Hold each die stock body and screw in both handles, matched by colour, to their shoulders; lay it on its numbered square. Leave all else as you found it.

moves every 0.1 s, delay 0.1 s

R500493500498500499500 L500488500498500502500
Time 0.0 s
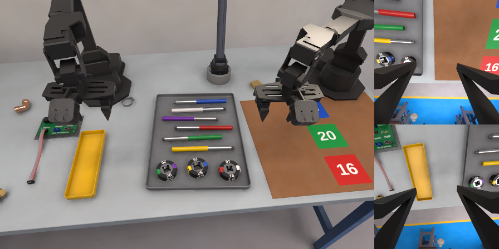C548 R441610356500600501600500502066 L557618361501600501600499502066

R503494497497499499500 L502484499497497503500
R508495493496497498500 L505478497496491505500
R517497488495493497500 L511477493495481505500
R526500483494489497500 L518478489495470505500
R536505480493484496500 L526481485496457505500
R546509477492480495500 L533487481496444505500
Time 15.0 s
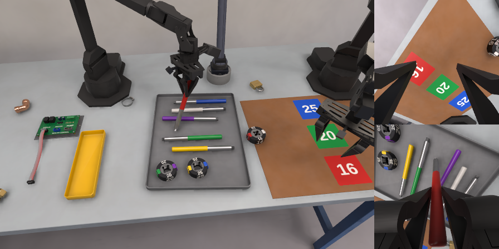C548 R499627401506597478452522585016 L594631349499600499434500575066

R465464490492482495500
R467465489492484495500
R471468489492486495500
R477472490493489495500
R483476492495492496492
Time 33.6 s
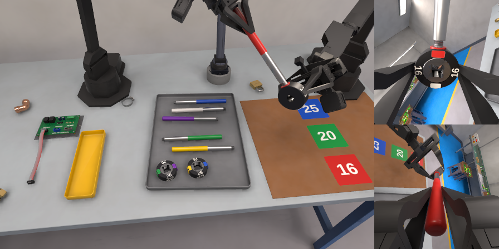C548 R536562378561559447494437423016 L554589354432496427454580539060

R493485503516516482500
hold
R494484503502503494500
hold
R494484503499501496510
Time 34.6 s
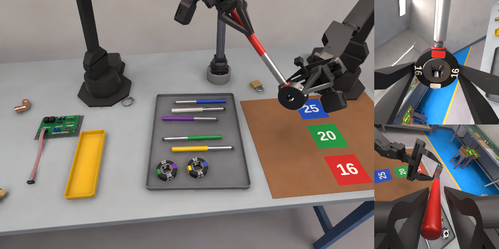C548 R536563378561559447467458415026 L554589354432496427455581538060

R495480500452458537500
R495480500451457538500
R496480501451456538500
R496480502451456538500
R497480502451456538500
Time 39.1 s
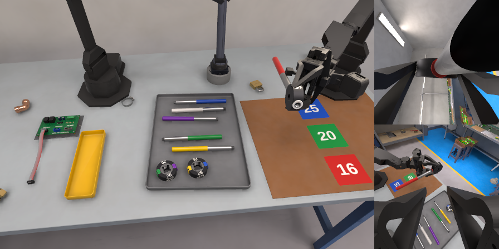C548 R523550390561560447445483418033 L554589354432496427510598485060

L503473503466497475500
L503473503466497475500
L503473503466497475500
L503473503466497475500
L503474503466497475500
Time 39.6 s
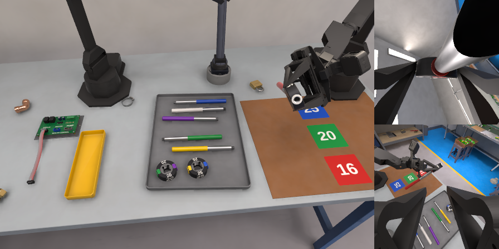C548 R523550390561560447445483418033 L554589354432496427549571449060

L503472503467497476500
L505465504468497478500
L507457504469497481500
L509454504474498484500
L511451504480499488500
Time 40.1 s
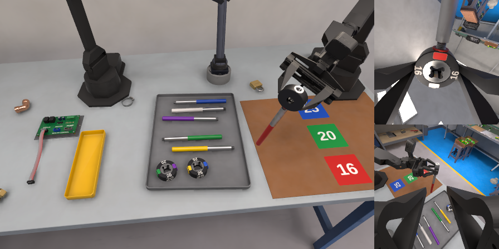C548 R523550390561560447445483418033 L554590354431497427570523433060

L514449504486499492500
L516449504491499494500
L518450504495499496500
L519451505497499496500
L520452506498499497500
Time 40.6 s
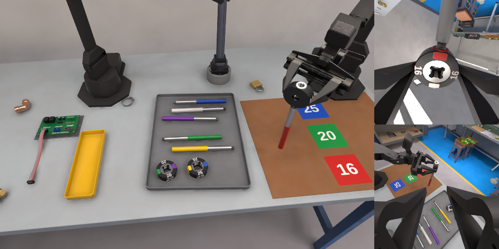C548 R523550390561560447445483418033 L557588354432507427573504432060

L521453507499499497500
L521454507498498498500
L520455507498498499500
L517456506
L513457506495499503500
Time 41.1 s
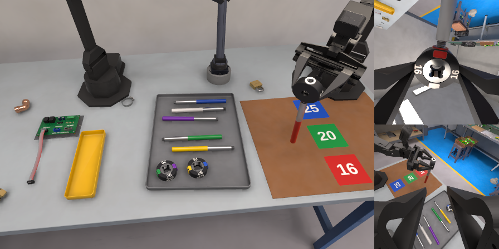C548 R523550390561560447445483418033 L563586355434521427574500433060

L510457505
hold
L506458504493500506500
hold
hold
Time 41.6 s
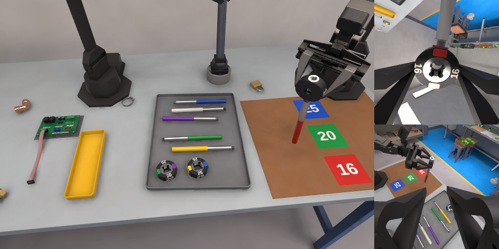C548 R523550390561560447445483418033 L564586356435524428574499433060

L500476501493500506500
L494491498493501506500
L488499494491501509500
L482509491490502512500
L480510491491502517500
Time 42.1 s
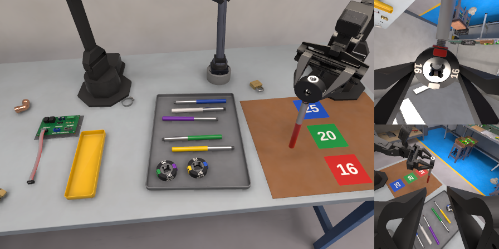C548 R523550390561560447445483418033 L562586354434517427574499433060

L481506493492502521500
L485502496497501524500
L489499499503501526500
L494494501511502528500
L497490502517502528500
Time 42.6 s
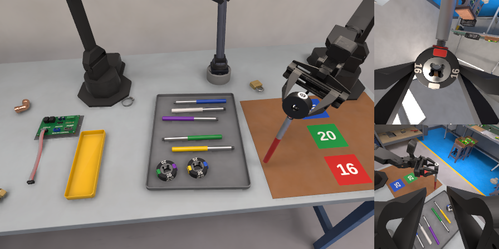C548 R523550390561560447445483418033 L556593351431499427572517432060

L499487502520502528500
L500486501521502528500
L500486501522502528500
L500486501522502529500
L500486501522502529500
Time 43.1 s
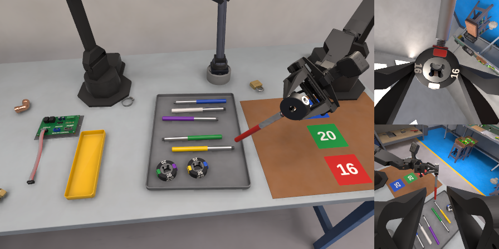C548 R523550390561560447445483418033 L556594351431497428557560443060

L500485501523502529500
L500485501523502529500
L500485501523502529500
L500485501523502529500
L501485502523502529500
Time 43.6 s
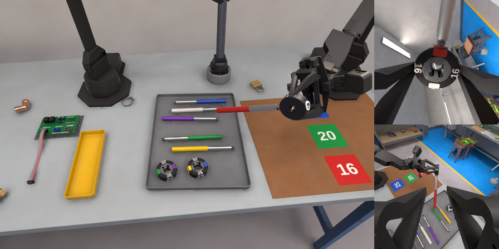C548 R523550390561560447445483418033 L556594351431496428530590467060

L500485501523502529500
L500485501524502529500
L500485501524502530500
L500485501524502530500
L500485501524502530500
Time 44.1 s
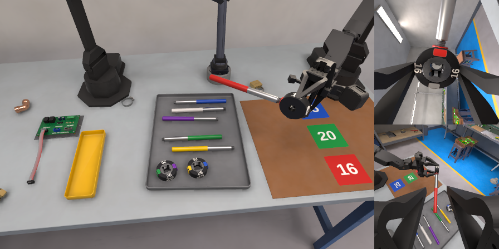C548 R523550390561560447445483418033 L556594351431497428496600499060

L500485501523502530500
L500484501523502529500
L500484501522502528500
L500484501519502525500
L500484501516502522500
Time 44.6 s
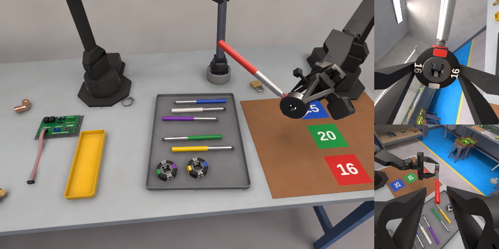C548 R522550390561560447445483418033 L556594351431496428463588531060

L501484501511501518500
L501484501508501514500
hold
hold
R491482503501503493515 L501480501498500506500
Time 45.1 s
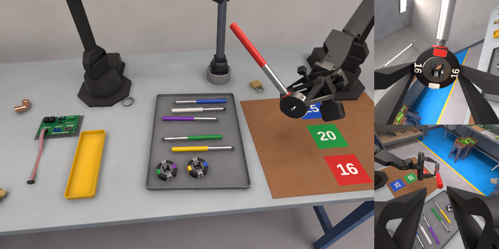C548 R522550390561560447445483418033 L555594351431496428451576543060

R492483502504506489500 L502477502497500505500
R493484501511512483500 L502476502
R493486501517518477500
R492488500525525470500
R492489499531530465500
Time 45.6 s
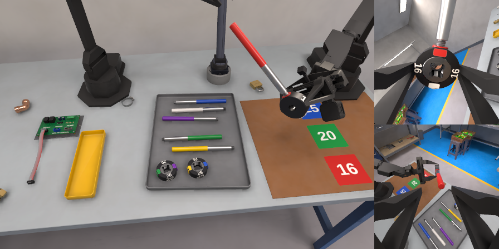C548 R523550389561559447433504426048 L555595351431497428452576543060

R492490499536534460500
R493491499539536458500
R493492499540537457500
R493492499539535459500
R492491500534531463500
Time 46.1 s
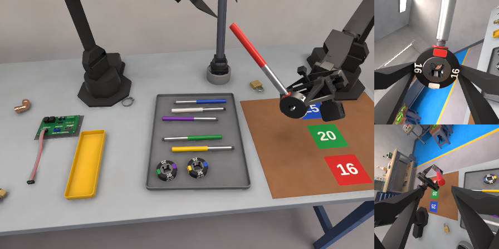C548 R524554388563557447427567484048 L555595351431497428452576543060

R492489500529526468500
R492487501521519475500
R491485501514513481500
R491484502
hold
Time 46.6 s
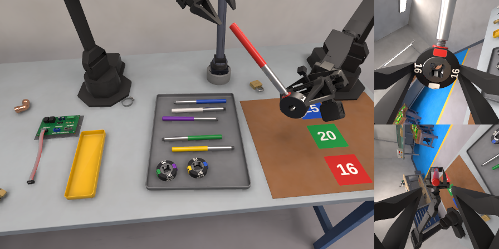C548 R524556387565555448455583532048 L555595351431497428452576543060

R491482503500502494500
R491482503499501495500
hold
R492483503
R496487499499499497500
R500492495499499498500
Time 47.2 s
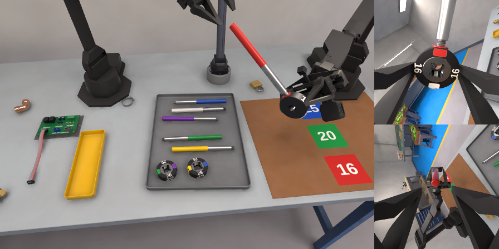C548 R524556387565555448457583534048 L555595351431497428452576543060

R504496490499498498500
R509499485
R515505483500499498500
R518508482
R519509483
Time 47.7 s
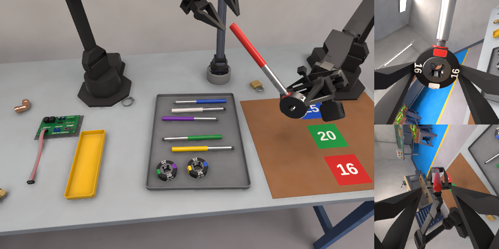C548 R527558383566555449456583534048 L555595351431497428452576543060

R519509483
R516506485
R512502488
hold
R504494496
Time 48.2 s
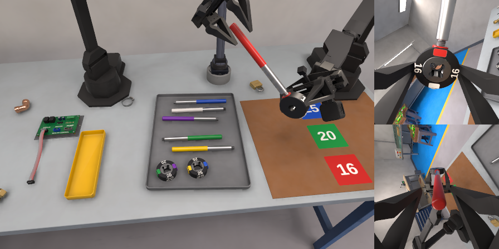C548 R533564378566556449456583535048 L555595351431497428452576543060

hold
hold
hold
R500491499499500498460
R500491499499500498460
R500491499499500498460
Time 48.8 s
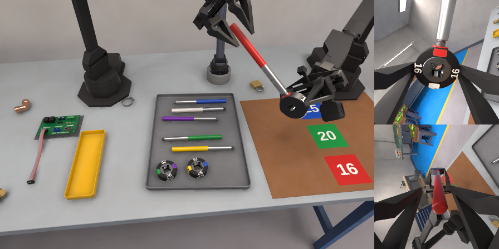C548 R534564377566556449456583535043 L555595351431497428452576543060

R500492499499500498466
hold
hold
R500491500501502496500
R499488500513513485500
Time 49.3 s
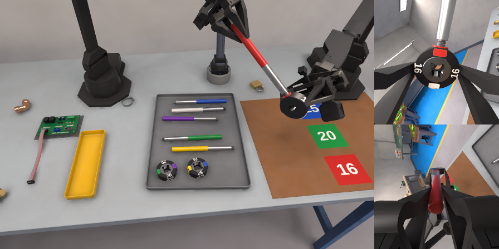C548 R534564377566556450456583535016 L556595351431497428451575544060

R498485500528526472500
R497484500539535462500
R497483499544539458500
R497484499545540456500
R496484499546541456500
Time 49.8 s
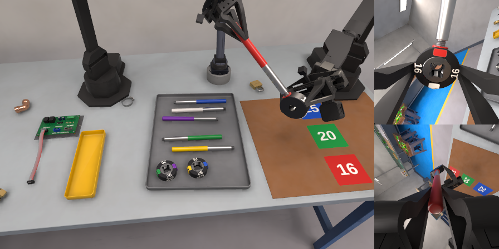C548 R534564377566555449500568573016 L556595351431497428451575544060

R495485499546541457500
R494487499546541458500
R494487499546541458500
R494487499546541458500
R494487499546541457500
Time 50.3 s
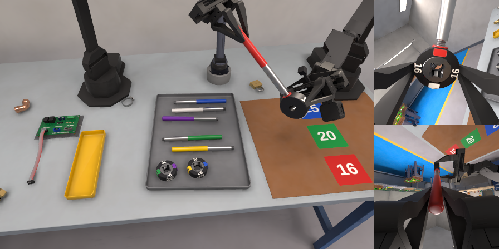C548 R534564376565554447566492574016 L556595351431497428451575544060

R494487499546542457500
R494488500546542457500
R494488500546542457500 L501475502496500505500
R495488501546542457500
R495488502547542457500
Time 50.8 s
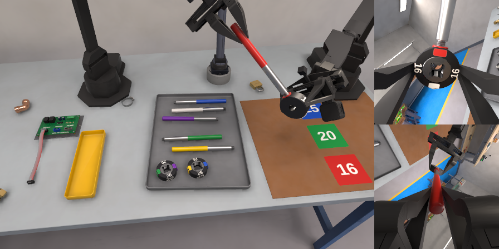C548 R533565376564556446565424499016 L556595351431497428451576544060

R496488502547542456500
R497488503547542456500
R497487503547542456500
R498487503545540458510
R498487503532529468504
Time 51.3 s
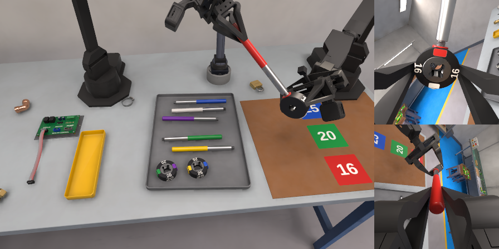C548 R533565376563557447497434425016 L555595351431497428451576543060

R497486502515514483506
R497485500490493504500
R497484499469476521527
R497483498456464532500
R497483498450460537500
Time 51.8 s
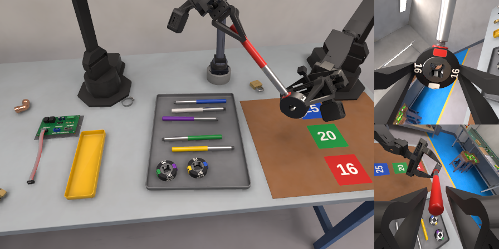C548 R533565376563557448477449417035 L555595351431497428452576543060

R498483499449459538500
R498483499449459538500
R499484501450458538500
R499484502450458538500
R499484502451459538500
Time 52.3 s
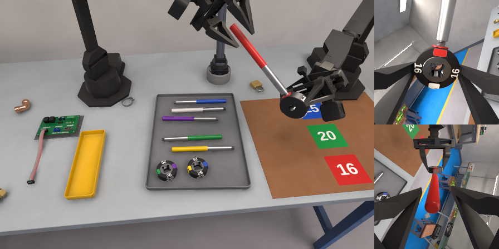C548 R533564375563555446552418477048 L555595351431497428452576543060

R499484502451459537500
R499485502451459537500
R500484503450459537500
R499485502450459537500
R499486503450459537500
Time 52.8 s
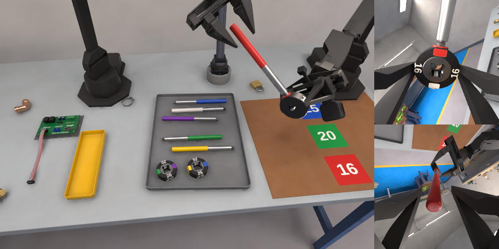C548 R534564376565554447574471561048 L555595351431497428452576543060

R498487504451459538500
R497489504451460538500
R496489504451460538500
R496490504452459538500
R496490504451459539500
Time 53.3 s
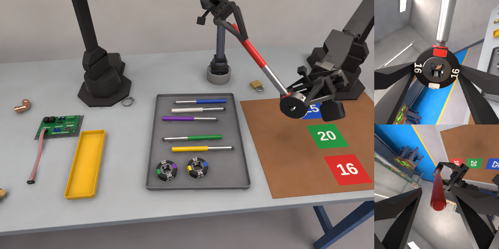C548 R534564376566554448521553582048 L555595351431497428452576543060

R496490504451459539500
R496490503451459538500
R496490503451458538500
R495489502451459539500
R494489501451459539500
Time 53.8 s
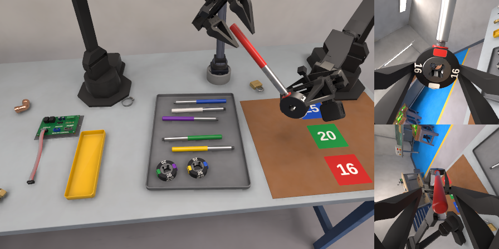C548 R534565377566556449445582519048 L555595351431497428452576543060

R494489500450459539500
R495488500450458539485
R495488500449458539500
R495488500452460537500
R496488500465471526500
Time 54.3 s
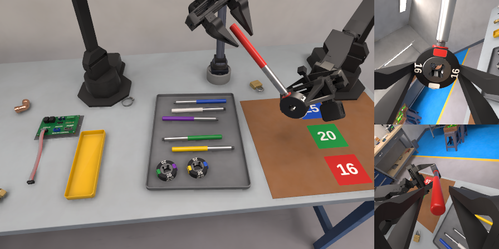C548 R533565377564557449427525436036 L555595351431497428452576543060

R496488501
R496488501492494504500
hold
hold
hold
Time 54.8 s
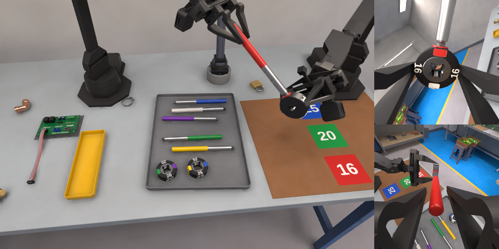C548 R533565376563557448445487418033 L555595351431497428452576543060

R496488502499500498500
R495488503499500499467
R494488503
R495488503499500498500
hold
hold
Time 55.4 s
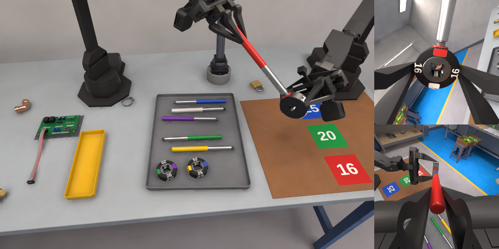C548 R532566377562559448445487418016 L555595351431497428452576543060

hold
R496486502501502495500
R497485503514514484500
R498485503529527470500
R499484503541538460500
R499484503546542456500
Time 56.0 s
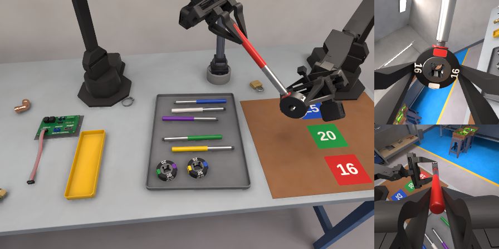C548 R533566377563559449431512429016 L555595351431497428452576543060

R499483502548543455500
R498483502548544455500
R498482501547544455500
R498482500547544455500
R497482499546543455500
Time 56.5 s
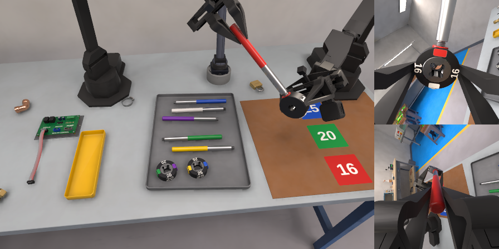C548 R533566378564558450438578510016 L555595351431497428452576543060

R497482499546543455500
R496482498546543455500
R496483498546543456500
R495483498546543456500
R495484498546543456500
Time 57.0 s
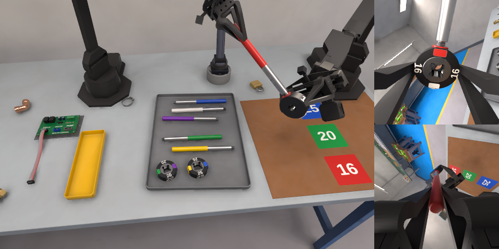C548 R534565377565556449512559580016 L555595351431497428451576543060

R494484498546543456500
R493485498545543457500
R493485498546543457500
R493486498546543457500
R493486498546544457500
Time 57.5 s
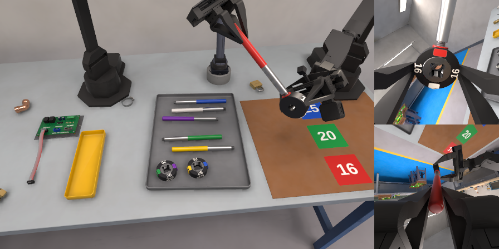C548 R533565376564556448573478565016 L555595352431497428452576543060

R493486498546544456500
R493487499547545456500
R493487499547544456500
R493488500547544456500
R493488500547544456500
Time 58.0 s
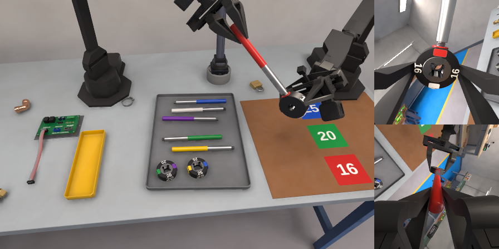C548 R533565376563557447556420480016 L555595352431497428451576543060

R494488501547544456500
R494488501545542458510
R494488501533531469504
R494487501515515484507
R495486500490493504500
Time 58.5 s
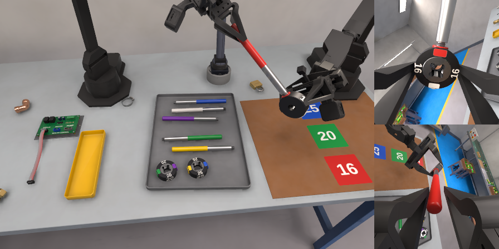C548 R532566376562558448489441420020 L555595352431497428452576543060

R496484499469475521528
R497483499456463533500
R497483499450458538500
R497483500449457539500
R498482500448456539500
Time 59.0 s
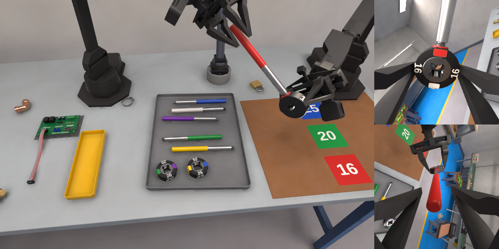C548 R532565376562557447540418458048 L555595352431497428452576543060

R499483501449456539500
R499483502450457538500
R499484503451457538500
R499484503450457538500
R499484503450457538500
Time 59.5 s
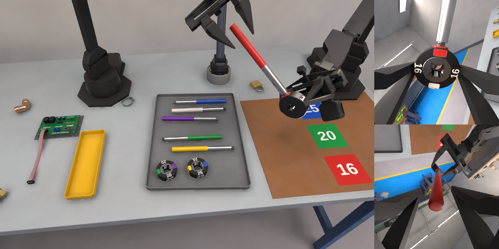C548 R533565376564556447577458548048 L555595352431497428452576543060

R499484503450457537500
R498486504451457538500
R497487504451457538500
R496488504451458538500
R496488503451458538500
